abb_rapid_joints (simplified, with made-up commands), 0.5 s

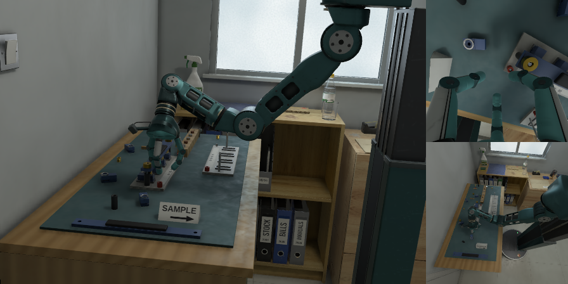R joints 7 37 81 43 -112 107, 563 14 952, 0 -1 -100, -9 -100 1, 49, tips 0 -33 152, 29 17 152, -28 16 153. Torso joints 713. Base. Camera 269 1308 1409, 11 -96 -27, -99 -12 5
MoveAbsJ [6.6,36.6,80.7,43.4,-111.7,107.4], v10, fine, tool0;
g_MoveTo 49.5;
Set_thumb [0.0,-33.1,152.3];
Set_index [28.8,16.6,152.2];
Set_middle [-28.3,16.4,152.6];
Set_torso [713.1];
Set_base [0.0,0.0,0.0];

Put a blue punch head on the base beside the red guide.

MoveAbsJ [-2.8,47.6,50.5,40.0,-107.1,81.9], v300, fine, tool0;
g_MoveTo 49.6;
Set_thumb [0.0,-33.2,152.3];
Set_index [28.8,17.0,152.5];
Set_middle [-28.5,16.3,152.6];
